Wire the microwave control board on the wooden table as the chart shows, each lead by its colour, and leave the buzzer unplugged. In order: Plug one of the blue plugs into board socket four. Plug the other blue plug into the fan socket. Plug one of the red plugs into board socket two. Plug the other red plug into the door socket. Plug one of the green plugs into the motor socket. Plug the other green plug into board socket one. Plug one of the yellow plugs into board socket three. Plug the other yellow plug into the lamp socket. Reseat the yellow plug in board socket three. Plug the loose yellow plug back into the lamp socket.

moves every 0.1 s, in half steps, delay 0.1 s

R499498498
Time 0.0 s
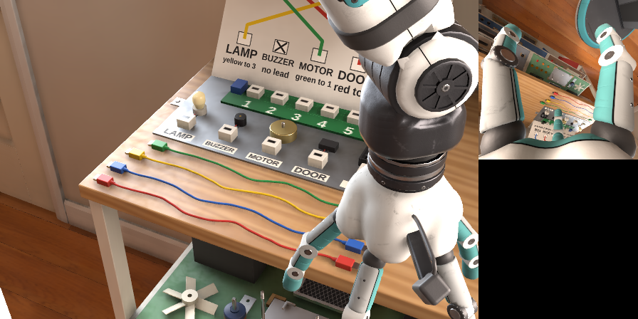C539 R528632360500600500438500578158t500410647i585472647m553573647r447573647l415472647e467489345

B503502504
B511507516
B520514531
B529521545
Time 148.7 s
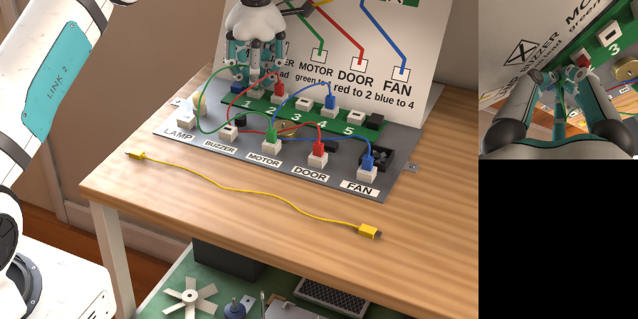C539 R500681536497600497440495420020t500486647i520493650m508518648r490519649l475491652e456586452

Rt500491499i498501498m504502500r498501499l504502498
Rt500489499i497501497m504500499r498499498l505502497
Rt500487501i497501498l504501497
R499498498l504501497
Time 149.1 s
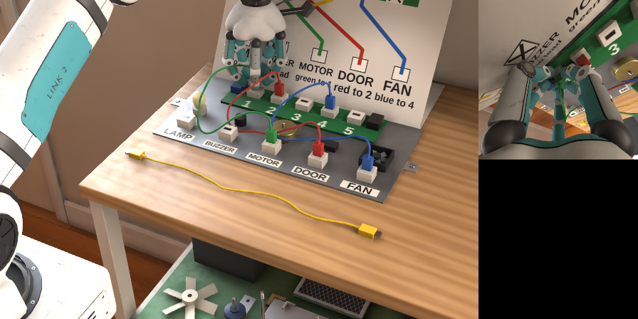C539 R500681536497600496440495420032t500475646i519494648m513520648r487520648l478493650e456586452

Rr499500499l503501497
Rt500497500
Rt500498500
hold
R501496497
R501478497t500501500
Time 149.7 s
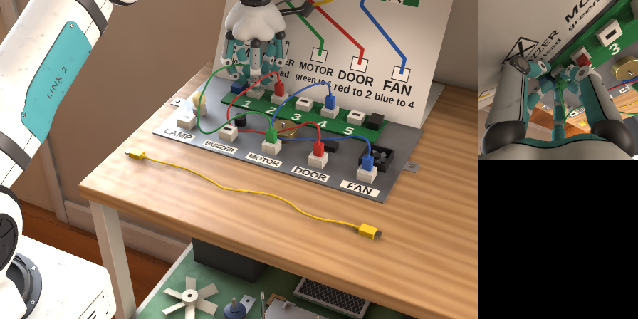C539 R500681536497600497440495420038t500467647i518495647m514519647r486519647l482494646e456586452

R501460497504500498500
R496454493515500490500
R494458488528500484500
R483462475529504486500
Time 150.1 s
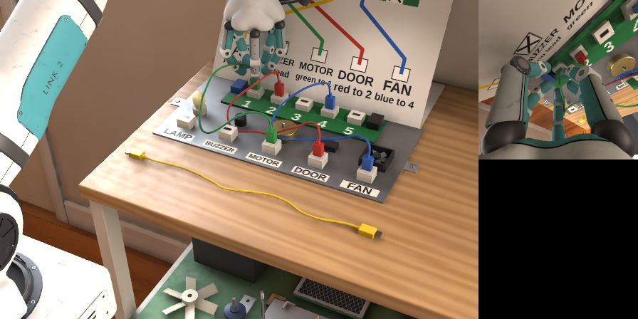C539 R500674536500600502440501420038t500468646i518495647m514519647r486519647l482494646e454580449

R464474447517510494500
R447486426507520501500
R437478424503532505500
R438468435504548507500
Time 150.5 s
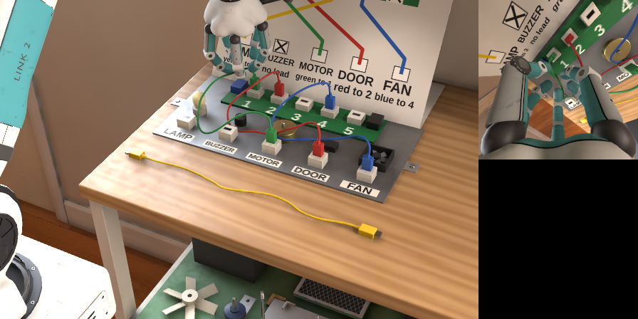C539 R492669526507598516434517427038t500468646i518495647m514519647r486519647l482494646e446561435

R451470456505568509500
R463478472504580512500
R470490477499586516500
R470496477496588518500
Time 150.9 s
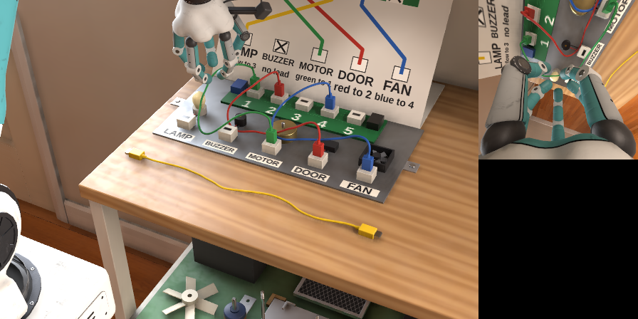C539 R481663516508598516407513466038t500468646i518495647m514519647r486519647l482494646e438552425

R473498478493588517500
R474496480492588515500
R474498480491590513500
R476498479492590511500
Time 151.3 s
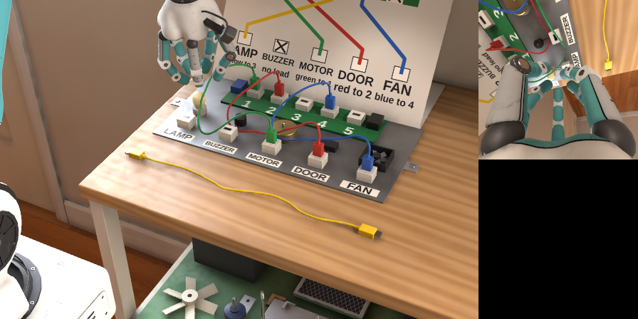C539 R475663511504600507405501532038t500468646i517495647m514519647r486519647l482494646e437551424

R477498480495588507500
R477498480496588504500
R477498480497590504500
R477498480499590503500
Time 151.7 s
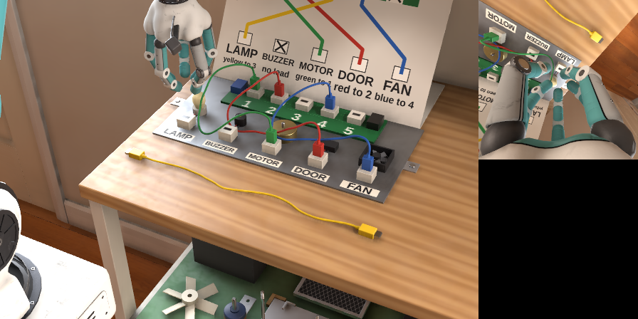C539 R469663507501600501447500585038t500468646i517495647m514519647r486519647l482494646e435551423

R477498480500588500500
R477500480500588500500
R477500480500590500500
R477500480500590500500
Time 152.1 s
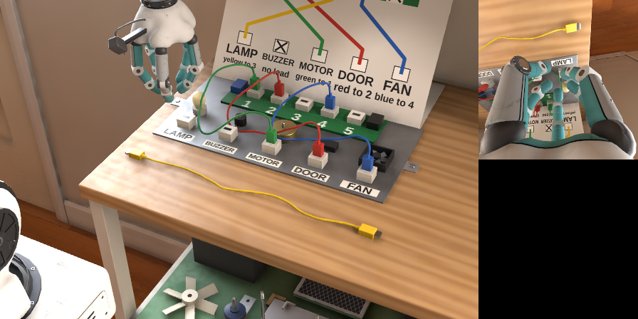C539 R464663503501600500513500599038t500468646i517495647m514519647r486519647l482494646e433549420

R476502479500590500500
R476504479501588502500
R477506480501588502500
R476508479500590500500
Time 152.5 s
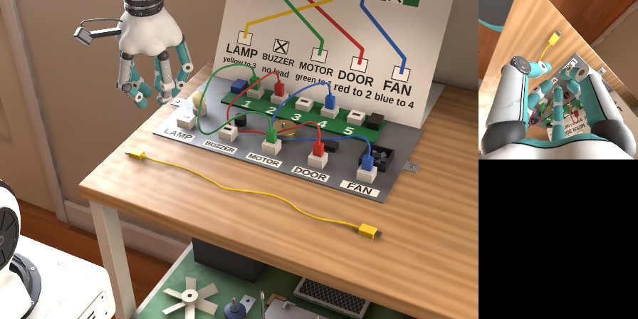C539 R458664499501600500573500568038t500468646i517495647m514519647r486519647l482494646e430547417

R476510479500590500500
R477516480500588500500
R479522481500588500500
R483530484500586500500
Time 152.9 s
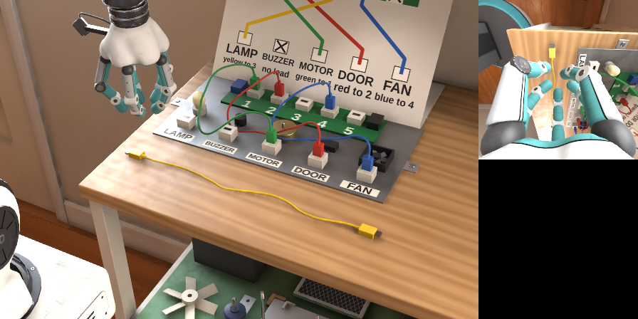C539 R453667495501600500600499507038t500468646i517495647m514519647r486519647l482494646e429546415

R487536488501580502500
R494532492501562502500
R497516495500530500500
R500502496502508499500
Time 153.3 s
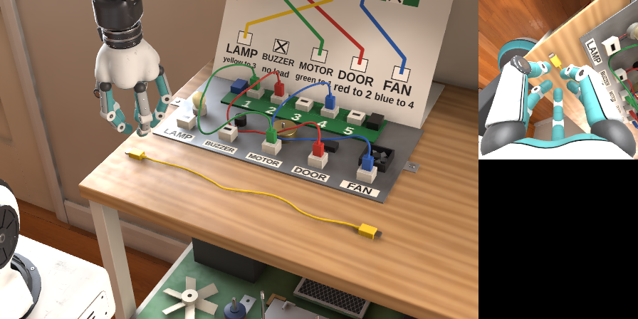C539 R450675492500600499586500449038t500468646i517495647m514519647r486519647l482494646e429547417

hold
hold
Ri498500499l502501500
hold
Ri498500500
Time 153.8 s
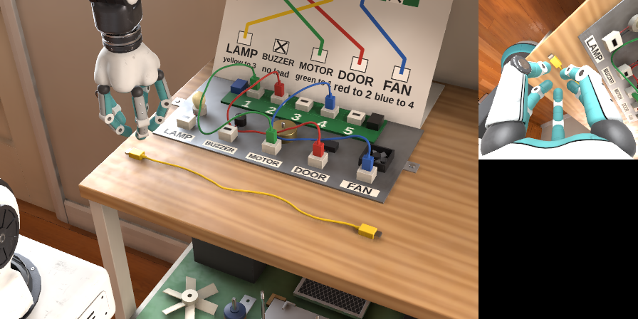C539 R450675492500600500585500448038t500468646i517495647m514519647r486519647l483495646e429547417

hold
hold
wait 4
R504524498500494500500
R506550499500488500500
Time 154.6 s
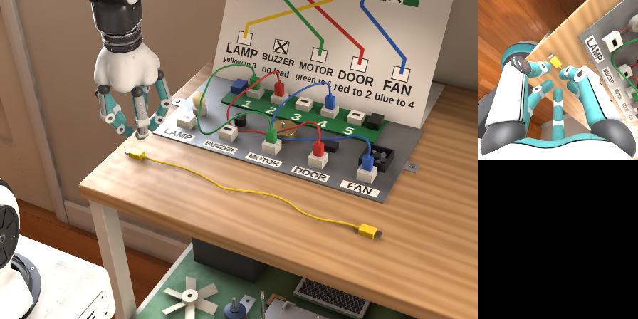C539 R450677492500600500586500449038t500468646i515495647m514519647r486519647l484495646e429547418

R506550499
R503536496
R500526496
R499518498
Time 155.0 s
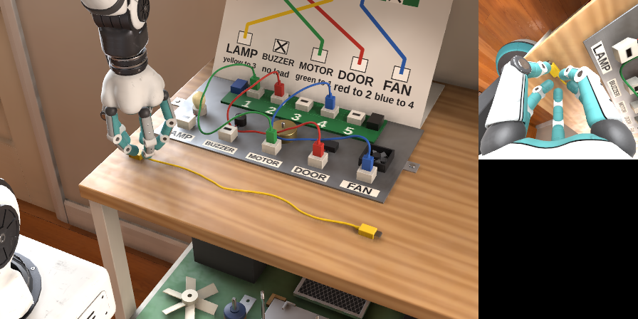C539 R451685492500600500588500452038t500468646i515495647m514519647r486519647l484495646e431550423

R499514498
R501510497500498500500
R501508497
R501508497
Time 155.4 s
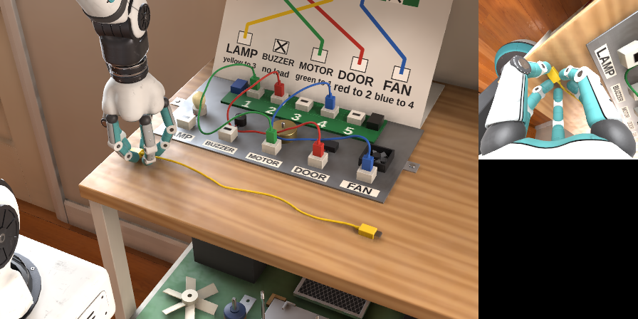C539 R450688493500600500588500453038t500467646i515495647m514519647r486519647l484495646e431551426

hold
Rt500501500l501499501
Rt500502500l502499501
Rt500503500
Rt500504500i496502500m497496500r503497501l504501500
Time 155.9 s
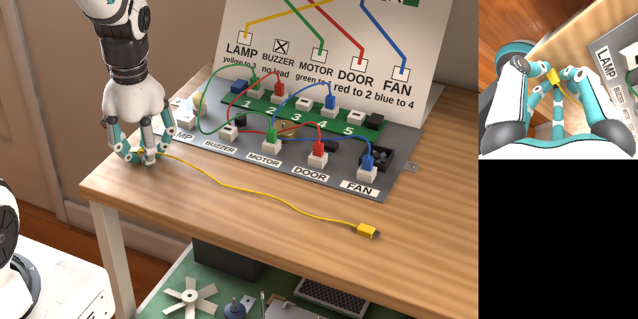C539 R450689493500600500588500453038t500467646i515495647m514519647r486519647l484495648e431552426

hold
Rr503496500l504502500
Rt500501499i496501500m499497499
Rt500500499
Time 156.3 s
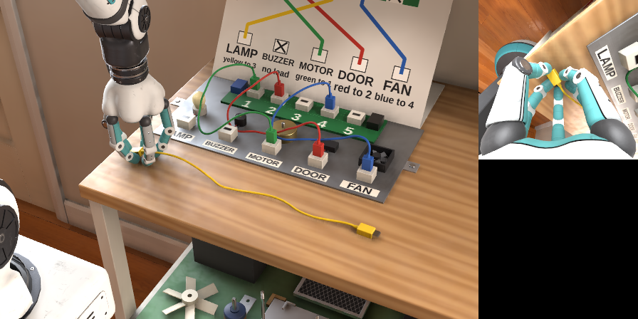C539 R450689493500600500588500453031t500469647i515496648m511516647r488517648l486495648e431552426

Rt500498499i495500499l506502498
Rt500497499i494500498
hold
Rt500499501
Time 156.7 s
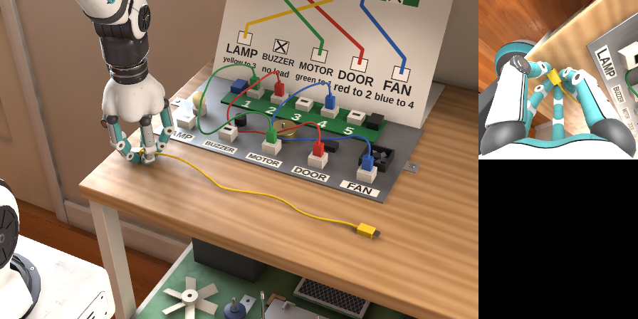C539 R450689493500600500588500453031t500468646i514496649m511515646r489515647l486495649e431551426

Rl504502498
Rt500501501
hold
Rt500501500
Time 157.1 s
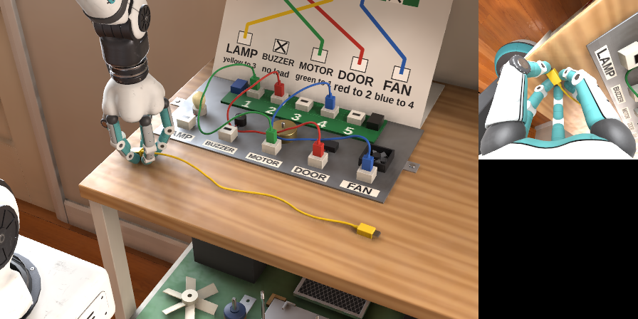C539 R450689493500600500588500453031t500467646i514496649m511515646r489515647l486495649e431551426

R502502495500502500500t500502500
R506482495499514498500t500503500
R515462490498528496500t500503499
R533462486497544495500t500501500l505500498
R548476480495558494500t500498500
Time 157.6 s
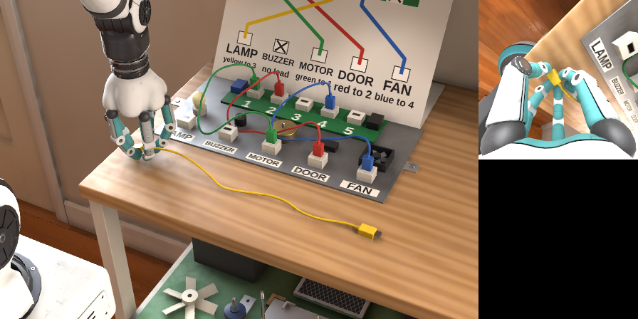C539 R452685492501600499583499444030t500469646i514496649m511515646r489515647l485496649e431550423

R554488482493564495500t500497500
R551494481491564496500
R546498481491564496500
R547498483491566496500
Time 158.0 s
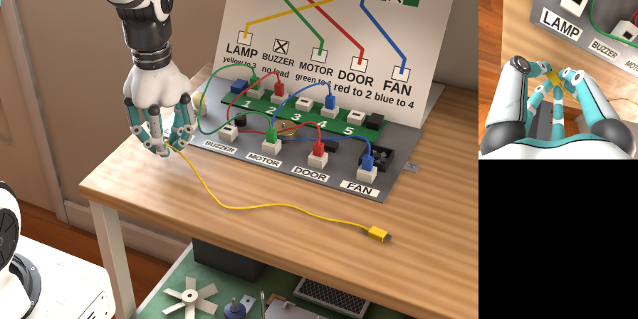C539 R463682488503600493548492413031t500467646i514496649m511515646r489515647l485496649e434550423

R548500480489566496500
R551498481490564498500
R553498480491564500500
R554500479491562500500
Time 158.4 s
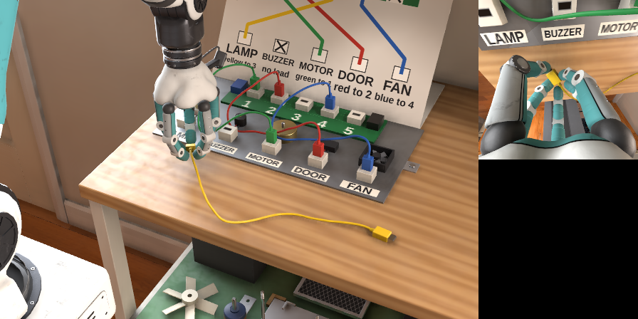C539 R473682484499599485500485401031t500467646i514496649m511515646r489515647l485496649e440553425

R550502479494552501500
R541504484496538500500
R522502491497518499500
R505500497500504500500
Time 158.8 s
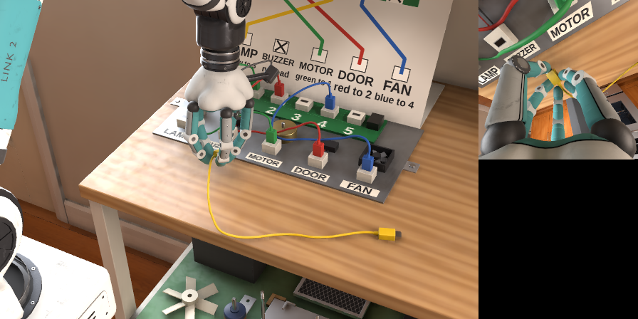C539 R484682481492598481462479410031t500467646i514496649m511515646r489515647l485496649e447556426

R501498497500500500500
hold
R499500498
R500510500
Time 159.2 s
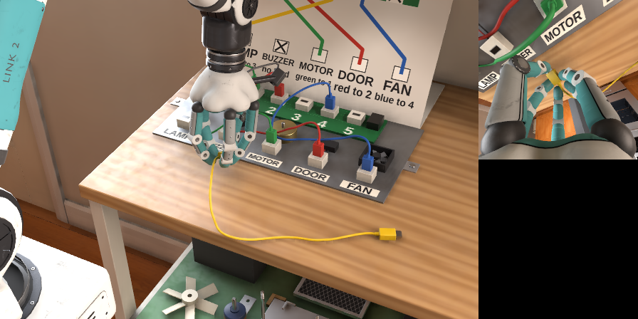C539 R485683480491598481460479411031t500467646i514496649m511515646r489515647l485496649e448556427

R502520504
R503522505
R504516507
R506508508
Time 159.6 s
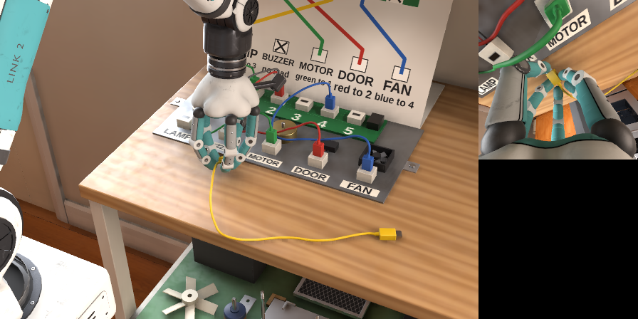C539 R485686481491598481460479411031t500467646i514496649m511515646r489515647l485496649e449558429

R508500512
R507496510502500499500t500499502
R504494507504500498500
R502494504507500496500t500497502
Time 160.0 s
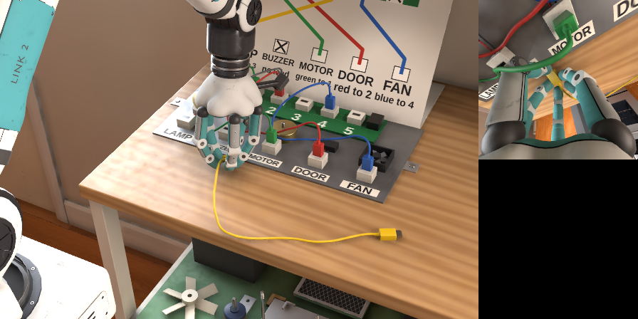C539 R487687484492598481460480411030t500469646i514496649m511515646r489515647l485496649e450559430

R502494504509500495500i494499498
R504492504511500495500t500499500l505500498
R504494504512500496500
R501496502512500496500
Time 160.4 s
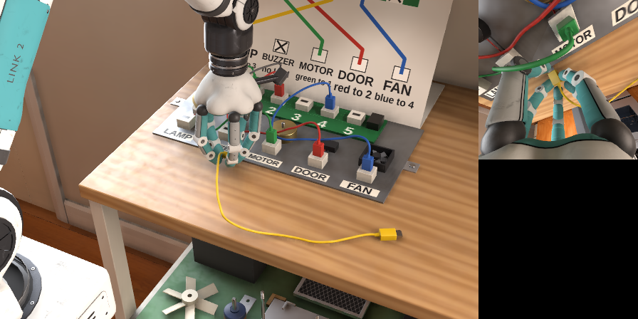C539 R487686485495599487459486410031t500466647i513496649m511515646r489515647l485497649e448558428

R502494504512500494500
R502494504511500495500
R504496503509500495500
R504496503507500496500
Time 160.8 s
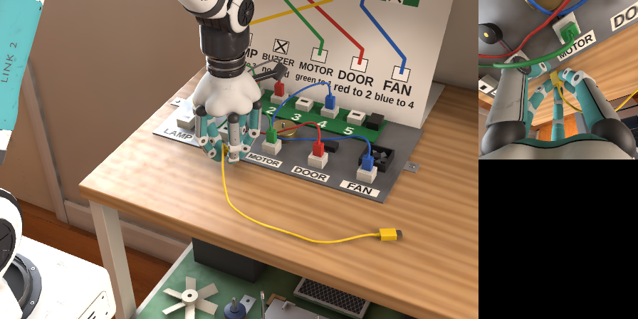C539 R488685487498600496459495409031t500466647i513496649m511515646r489515647l485497649e447555425

R502496504505500497500
R503498505
R503498505
hold
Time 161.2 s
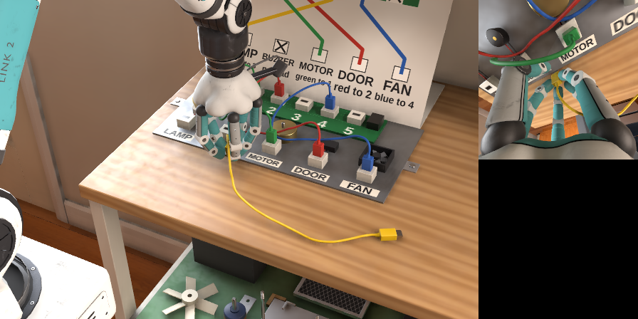C539 R488685488500600499459499409031t500466647i513496649m511515646r489515647l485497649e446555425

R502498499
hold
hold
Rt500511499m498499500r502498500
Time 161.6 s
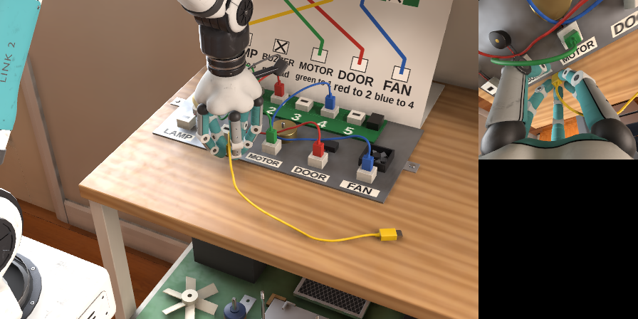C539 R489685489500600499459499409031t500466647i513496649m511515646r489515647l485497649e447555425

Rt500513500l505500498
Rt500513500l505501498
hold
Rt500504499m500499500l504501498
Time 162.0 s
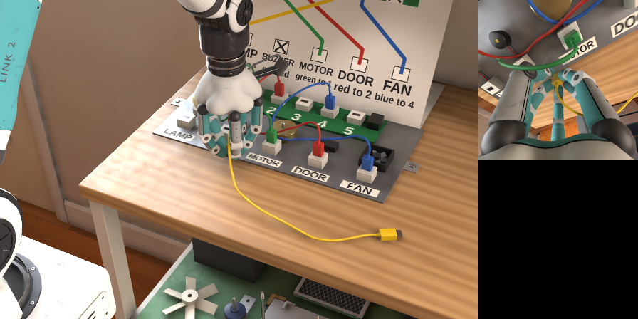C539 R489685489500600499459499409021t500478647i513496649m510514647r490514647l485497649e447555425

hold
Ri494500498
hold
hold
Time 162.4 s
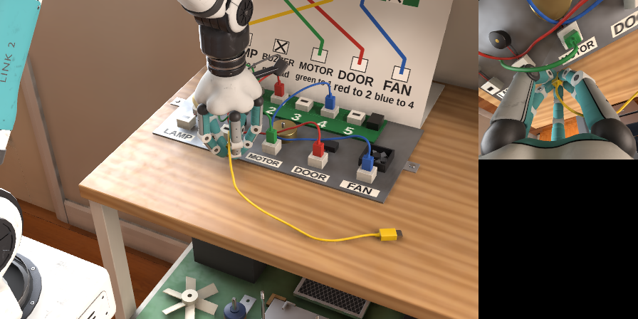C539 R489685489500600499459499409018t500482646i513496649m510513647r491513647l484498649e447555425

Rt500512498i497501498m495493498r506492497l510499496
Ri498501498l511498495
Rt500513497i499500498m494493497r506492496
Rt500515495i497499498m493491496r506490495
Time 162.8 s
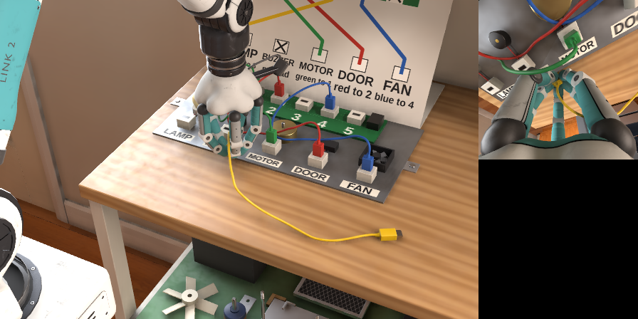C539 R489685489500600499459499409010t500487647i514497649m508510646r493510646l485497649e447555425

Rt500516493i495499497m493491495r506489494l509499496
Rt500518491
hold
hold
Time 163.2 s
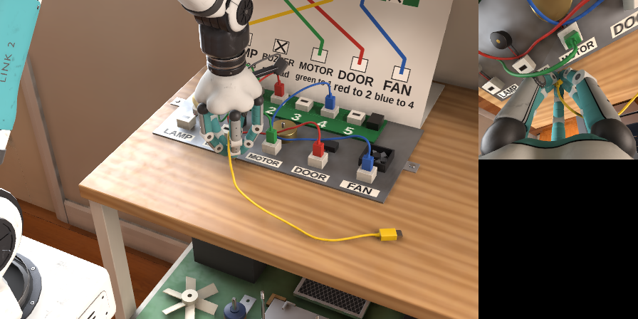C539 R489685489500600500459500409008t500489648i514496648m507511648r494511647l486497649e446555425

hold
R498492496
R496482493
R495468489
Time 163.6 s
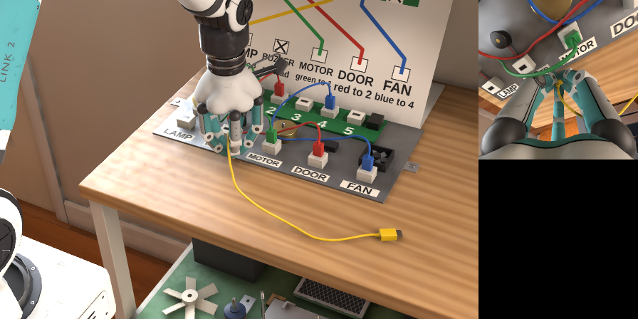C539 R488684488500600499459499409008t500489648i514496648m507511648r494511647l486497649e446554424

R494456483
R493440481
R492430484
R500432491
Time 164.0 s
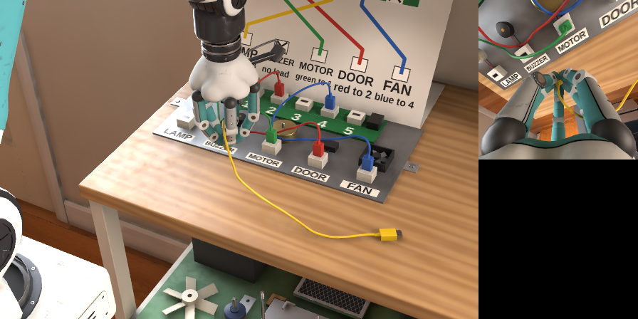C539 R487675486500600500459500409008t500489648i514496648m507511648r494511647l486497649e442550418

R512442501
R526448516
R537456533501502502500
R547478548505502497500
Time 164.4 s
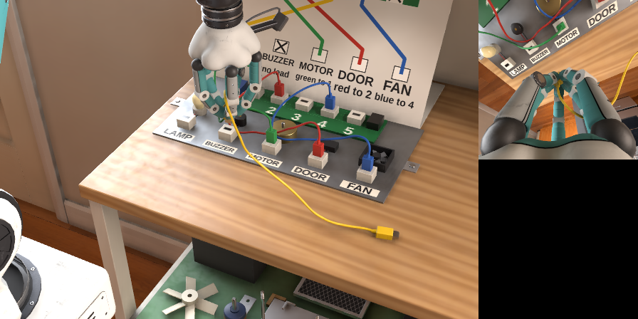C539 R489661487500600500459500409008t500489648i514496648m507511648r494511647l486497649e440548414

R553502556511502495500
R554518558520502490500
R553528556524500486500
R550536555519500488500
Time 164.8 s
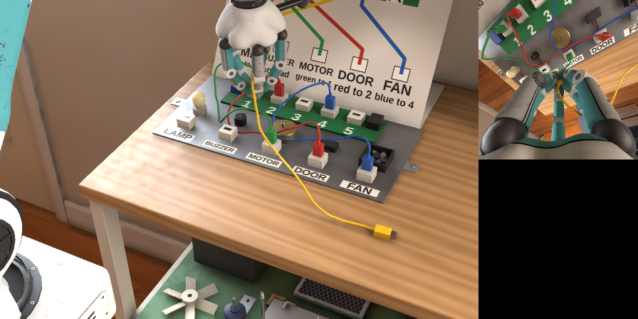C539 R502662501505599510458511410008t500489648i514496648m507511648r494511647l486497649e447553421

R549540558512502494500
R552532559
R553518556
R550510551500500500500
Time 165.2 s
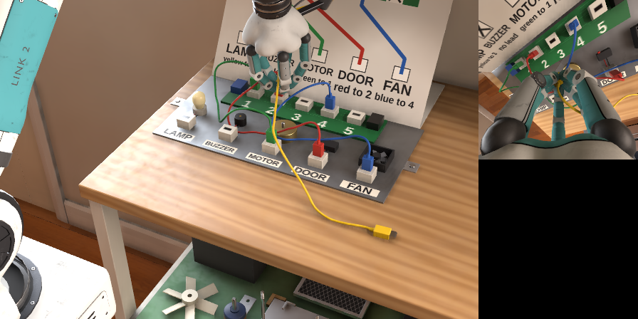C539 R512669513509598517458519411008t500489648i514496648m507511648r494511647l486497649e453560429

R546512542496502502500
R531520527484502508500
R515528512471500517500
R504524504474500515500
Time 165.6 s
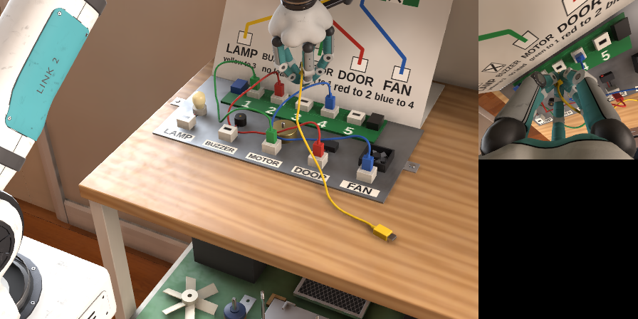C539 R521673522504600507456508410008t500489648i514496648m507511648r494511647l486497649e463579442

R500514500
hold
hold
hold
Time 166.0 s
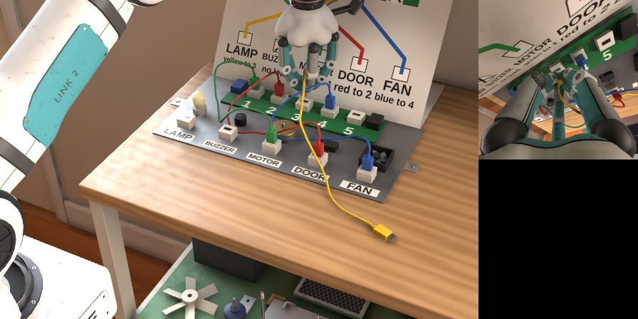C539 R522676523499600499456499410008t500489648i514496648m507511648r494511647l486497649e464583445

hold
hold
R502504499
R504508498
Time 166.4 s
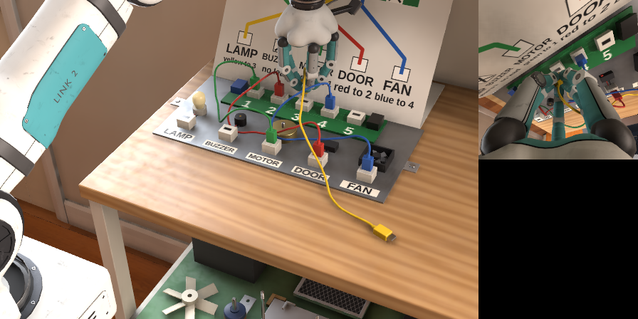C539 R522676523499600499456499410008t500489648i514496648m507511648r494511647l486497649e464583445

R502508499
R501506497
R499506498
R499508498
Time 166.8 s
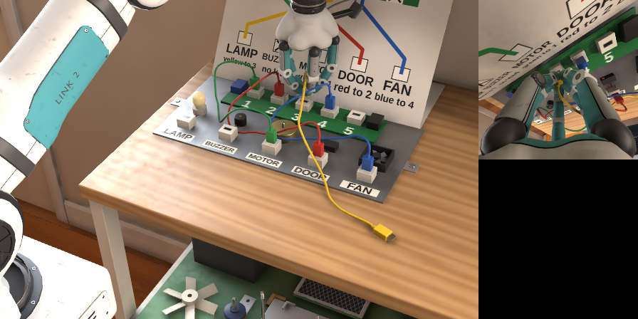C539 R522678523499600499456499410008t500489648i514496648m507511648r494511647l486497649e465584445

R499508498
R501510497
hold
hold
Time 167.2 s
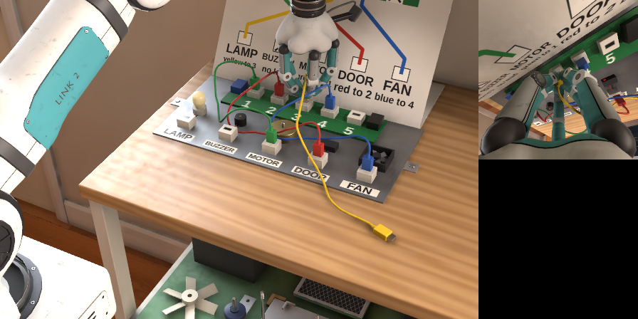C539 R522680523499600499456499410008t500490648i514496648m507511648r494511647l486497649e465585445

R499510498
R496514497
R496518497
R496520497
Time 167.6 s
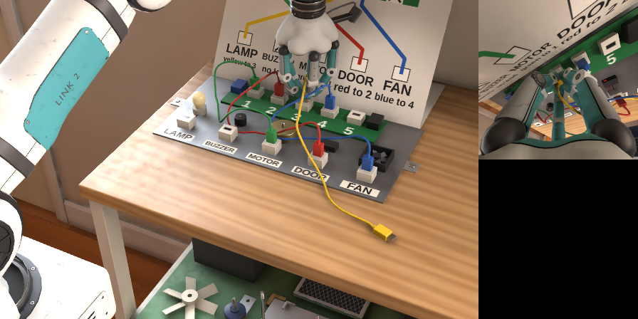C539 R522680523499600499456499410008t500490648i514496648m507511648r494511647l486497649e465585446

R497520495
hold
hold
R498502496
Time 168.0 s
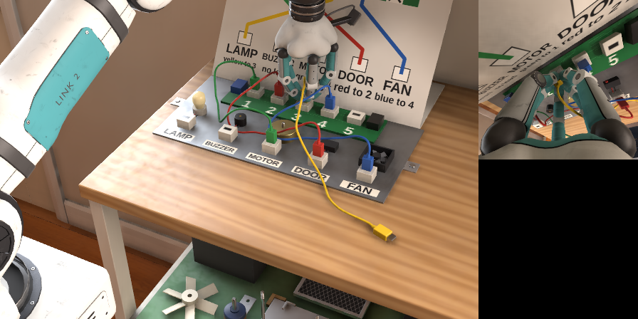C539 R522681523499600500456499410008t500490648i514496648m507511648r494511647l486498649e465585446

R499494498
R501492497
hold
hold
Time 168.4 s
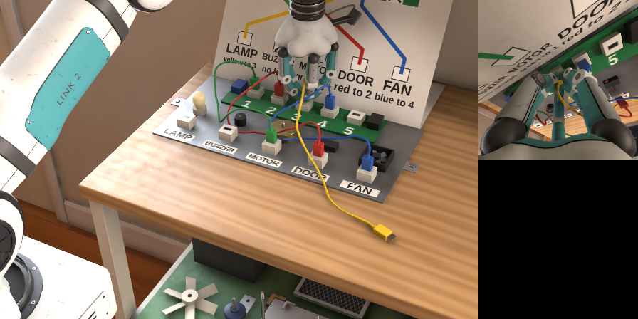C539 R522681523499600499456499410008t500489648i514496648m507511648r494511647l486497649e465585446

Rt500503497i506497500m504505500r497504500l494495500
Rt500491499i506496500r496506500l495493500
R499494498i506496500m504505500l495492500
Rt500491499i503498499m504505500r495505500l495496500
